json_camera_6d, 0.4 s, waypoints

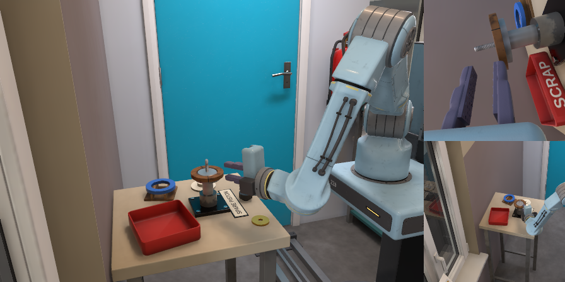R 45 81 809, -73 -10 68, 10 96 25, 21. Camera 442, -4 -95 -32
{"arm": {"position": [0.045, 0.081, 0.809], "rotation": [0.679, -0.248, 0.691, 0.099, 0.964, 0.248], "gripper": 0.021}}

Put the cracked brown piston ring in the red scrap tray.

{"arm": {"position": [0.041, 0.101, 0.815], "rotation": [0.652, -0.255, 0.714, 0.033, 0.950, 0.309], "gripper": 0.021}}
